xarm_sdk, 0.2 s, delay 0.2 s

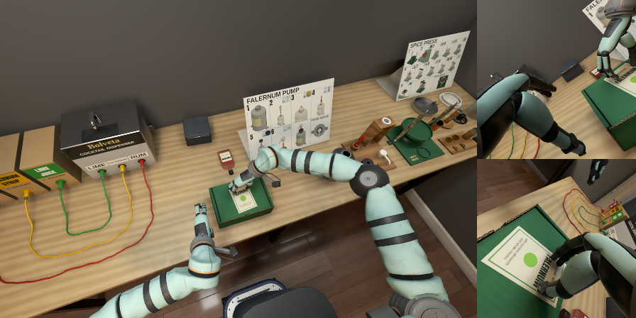R 546 -6 983, 0 0 -100, 3 100 0, 38, tips 13 14 104, 18 65 105, 4 65 105. L 447 149 1058, 33 -18 -93, -94 -6 -33, 81, tips 12 10 103, 18 -90 104, 3 -90 105. Base. Camera 233 150 1797, 47 -20 -86, -32 -95 5
right.set_servo_cartesian([546.2, -6.4, 982.6, 180.0, 0.2, 178.2])
right.set_gripper_position(398)
right.move_thumb(12.7, 14.2, 104.2)
right.move_index(18.0, 64.6, 105.3)
right.move_middle(3.7, 64.6, 105.2)
left.set_servo_cartesian([447.3, 148.5, 1057.8, -160.6, -10.8, -89.9])
left.set_gripper_position(850)
left.move_thumb(12.5, 10.1, 103.0)
left.move_index(17.9, -89.6, 104.0)
left.move_middle(3.3, -89.5, 104.9)
base.move(0.0, 0.0, 0.0)

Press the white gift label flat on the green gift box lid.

right.set_servo_cartesian([561.4, -3.6, 972.2, 180.0, 0.4, 178.1])
right.set_gripper_position(396)
right.move_thumb(12.9, 14.2, 105.0)
right.move_index(17.2, 64.4, 105.7)
right.move_middle(3.7, 64.5, 105.2)
left.set_servo_cartesian([446.5, 149.2, 1058.0, -160.6, -10.8, -89.9])
left.move_thumb(12.5, 10.4, 102.9)
left.move_index(18.1, -89.0, 104.5)
left.move_middle(3.3, -89.8, 104.8)
base.move(-0.1, 0.0, 0.0)
